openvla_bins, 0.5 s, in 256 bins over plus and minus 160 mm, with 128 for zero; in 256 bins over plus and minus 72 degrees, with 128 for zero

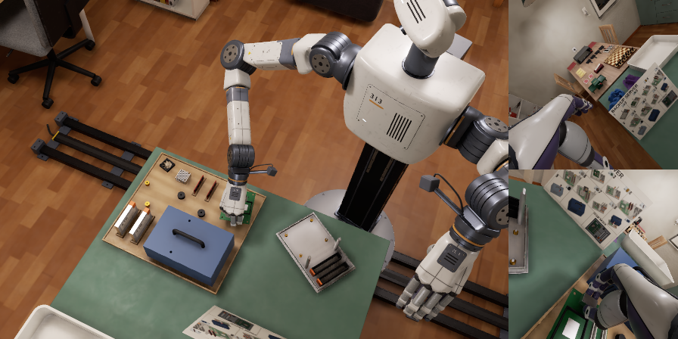R -53 155 1558, -4 56 83, -18 81 -56, 13, tips 15 32 124, 23 60 125, 7 60 125, -10 42 56, -22 42 51. L 313 213 912, -2 51 86, 62 -67 42, 96, tips 15 12 123, 21 -106 124, 4 -106 125, -13 -107 122, -28 -104 102. Base. Camera 1487, 3 -51 -86

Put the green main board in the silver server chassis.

175 127 125 130 101 82 0 128 128 128 128 128 128 128 128 128 128 128 128 128 128 128 128 128 128 128 128 128 255 128 128 128 128 128 128 128 128 128 128 128 128 128 128 128 128 128 128
